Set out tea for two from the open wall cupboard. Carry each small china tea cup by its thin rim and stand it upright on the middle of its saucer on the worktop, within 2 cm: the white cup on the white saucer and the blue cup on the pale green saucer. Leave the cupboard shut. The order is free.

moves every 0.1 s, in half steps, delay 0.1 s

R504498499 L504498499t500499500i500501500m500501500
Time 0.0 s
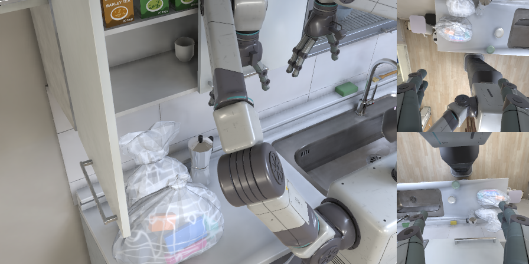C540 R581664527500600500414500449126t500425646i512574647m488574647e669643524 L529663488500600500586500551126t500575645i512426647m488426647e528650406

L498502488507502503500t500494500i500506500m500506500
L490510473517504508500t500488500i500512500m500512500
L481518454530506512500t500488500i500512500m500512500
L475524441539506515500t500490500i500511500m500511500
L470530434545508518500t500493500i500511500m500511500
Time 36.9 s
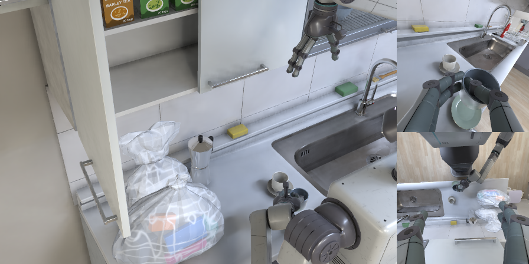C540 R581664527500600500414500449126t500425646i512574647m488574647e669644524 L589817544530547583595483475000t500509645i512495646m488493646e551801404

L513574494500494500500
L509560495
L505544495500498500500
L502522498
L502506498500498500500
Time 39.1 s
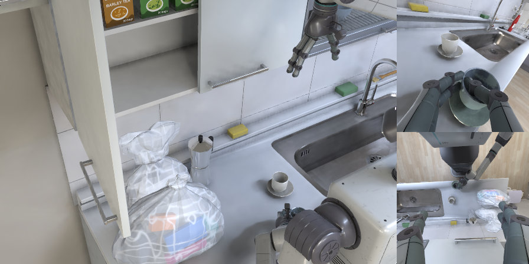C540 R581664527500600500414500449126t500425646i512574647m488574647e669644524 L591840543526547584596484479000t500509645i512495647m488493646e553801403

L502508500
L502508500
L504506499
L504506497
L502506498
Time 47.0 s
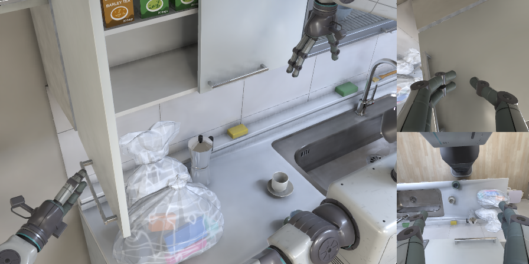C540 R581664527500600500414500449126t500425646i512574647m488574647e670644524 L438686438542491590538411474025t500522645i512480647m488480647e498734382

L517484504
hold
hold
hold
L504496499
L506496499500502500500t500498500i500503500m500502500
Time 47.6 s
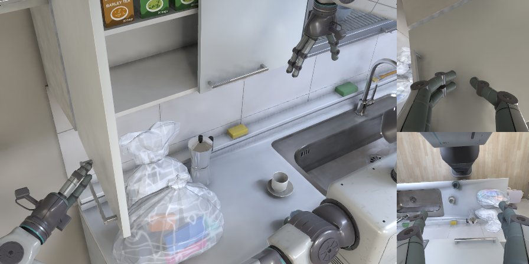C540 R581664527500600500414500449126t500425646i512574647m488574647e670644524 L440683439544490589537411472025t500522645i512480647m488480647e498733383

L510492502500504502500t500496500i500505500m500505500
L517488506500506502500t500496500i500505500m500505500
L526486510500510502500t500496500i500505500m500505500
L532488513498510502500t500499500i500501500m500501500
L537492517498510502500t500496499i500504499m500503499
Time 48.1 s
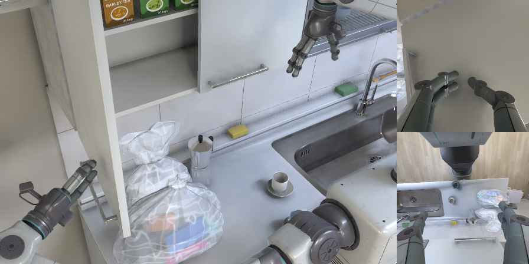C540 R581664527500600500414500449126t500425646i512574647m488574647e670644524 L443681441549491587536412470015t500517645i512485647m488485647e497732383

L541496518498510502500t500499500i500502500m500502500e503506493
L546498522496510503500t500498499i500503499m500503499e507508491
L550498525495508505500t500494498i500506498m500506498
L559498532495506505500t500488495i500509496m500510496
L564498537495504505500i500508497
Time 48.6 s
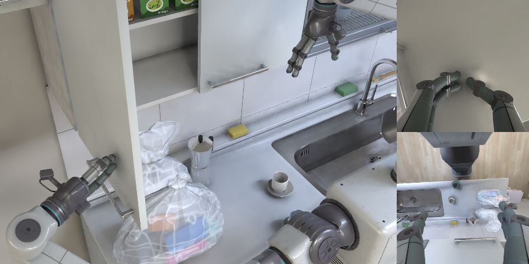C540 R581664527500600500414500449126t500425646i512574647m488574647e670644524 L454681447556495583537412470006t500512644i512490645m488489645e499735381

L567500545495502505500t500504503i500496502m500496502
L570498552492498503500i500493503
L572498562492492503500t500508504m500490504
L573498570492486503500t500505502m500494502e516526487
L572496576492480501500m500499501e516522487
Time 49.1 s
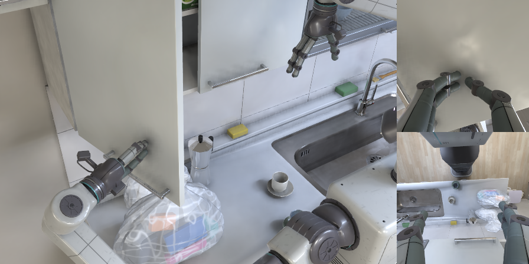C540 R581664527500600500414500449126t500425646i512574647m488574647e670644524 L471682461554502584540412477008t500513645i512488646m488487647e502743380

L567496583492478501500m500501500e513514490
L562494588492474501500t500501500
L554498591492472501500
L547496596492472501500
L539496599492470501500
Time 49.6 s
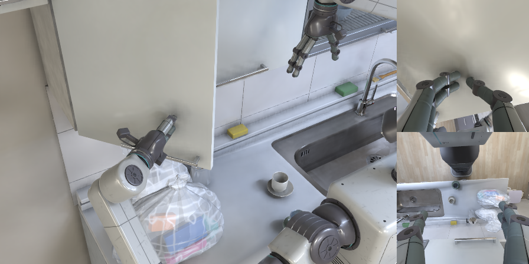C540 R581664527500600500414500449126t500425646i512574647m488574647e670643524 L486682484534510594545411493010t500514645i512487646m488486647e504745378

L531496601494468503500
L525496601494468503500
L517496601494470503500
L511496600494472503500
L503496590496474503500
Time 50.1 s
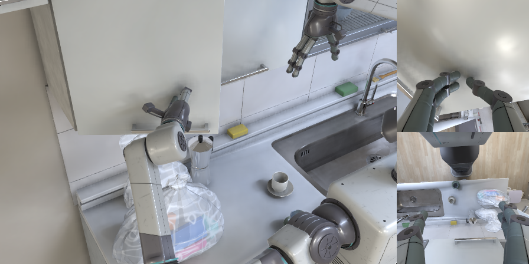C540 R581664527500600500414500449126t500425646i512574647m488574647e669643524 L492682511507516598546412511010t500514645i512487646m488487647e499732381

L498496583496476503500
L493496574496480503500
L490496568496482503500
L488496558496484501500
L487494550496484501500e492448540
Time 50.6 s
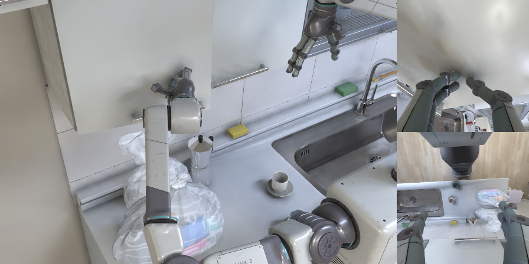C540 R581664527500600500414500449126t500425646i512574647m488574647e669643524 L489682532488520597545413523010t500514645i512487646m488487647e493713390

L488496542496486501500e493462535
L491498536496490501500e496464531
L492496525498492500500e499472520
L495494519498494500500e498480516
L498496510500496500500
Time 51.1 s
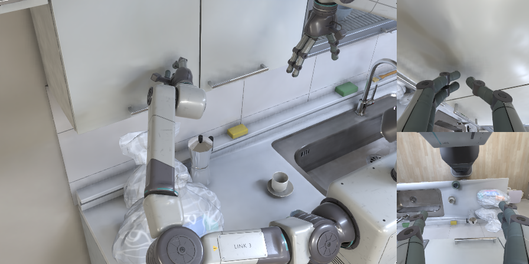C540 R581664527500600500414500449126t500425646i512574647m488574647e669644524 L485682542479523595542414530010t500514645i512487646m488487647e492701399

L502496502
hold
hold
hold
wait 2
L506498501
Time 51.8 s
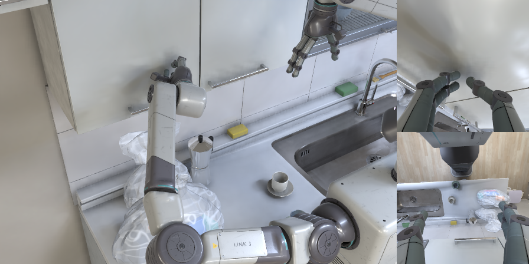C540 R581664527500600500414500449126t500425646i512574647m488574647e670643524 L484682543478523595542414530010t500514645i512487646m488487647e492700400

hold
L506496499
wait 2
L508496487500502500500t500505500i500494500m500495499
L512498470502506500500t500511500i500489500m500490499
L516498445504514499500t500515500i500484500m500484500
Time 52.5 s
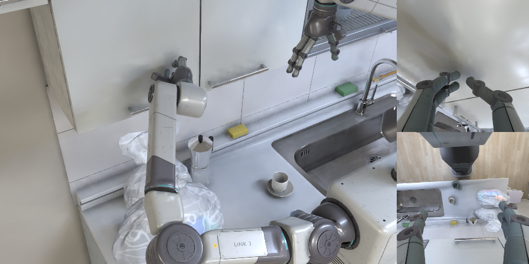C540 R581664527500600500414500449126t500425646i512574647m488574647e669643524 L485682543478523595542414530012t500515645i512487646m488486647e492701399

L519496424504520499500t500518500i500482500m500482500
L523496408506524499500t500518500i500481500m500481500
L525496409506524499500t500515500i500484500m500484500
L522498428506520499500
L519496453504514499500
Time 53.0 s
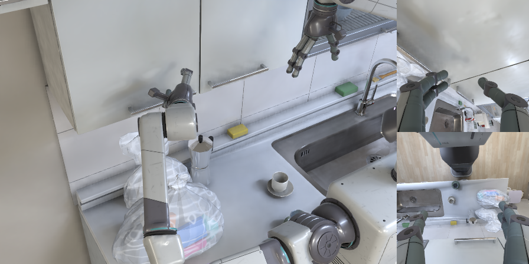C540 R581664527500600500414500449126t500425646i512574647m488574647e669643524 L489682523495518598545413519060t500539646i512463647m488463646e495720386

L513498478
L507498493500504500500
L504498499
hold
hold
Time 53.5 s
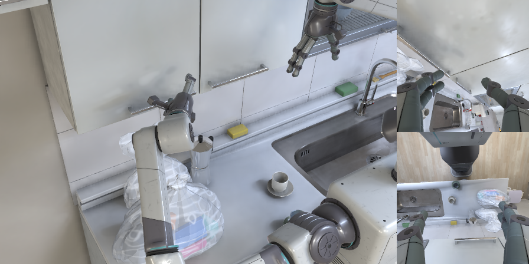C540 R581664527500600500414500449126t500425646i512574647m488574647e670644524 L492682517502517599546412514069t500543646i512457646m488457647e497726383

hold
L504496497
L504496497
hold
hold
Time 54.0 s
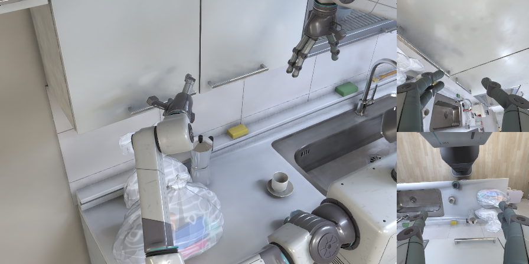C540 R581664527500600500414500449126t500425646i512574647m488574647e669643524 L491682516502517599546412514069t500543646i512457646m488457647e497726383

hold
hold
hold
hold
hold
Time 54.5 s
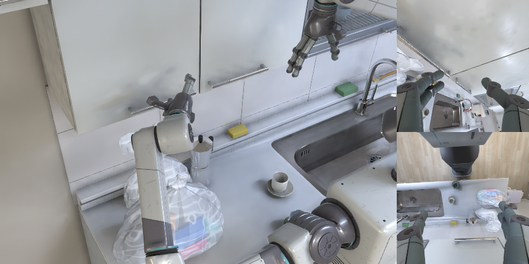C540 R581664527500600500414500449126t500425646i512574647m488574647e669643524 L491682516502517599546412514069t500543646i512457646m488457647e497726383

hold
hold
hold
hold
hold
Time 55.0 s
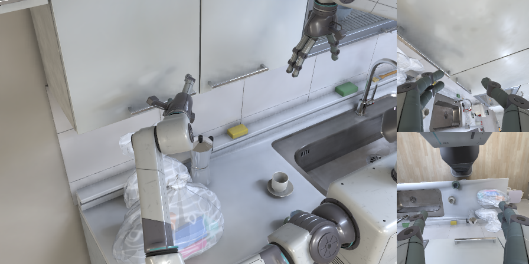C540 R581664527500600500414500449126t500425646i512574647m488574647e669643524 L491682516502517599546412514069t500543646i512457646m488457647e497726383

done
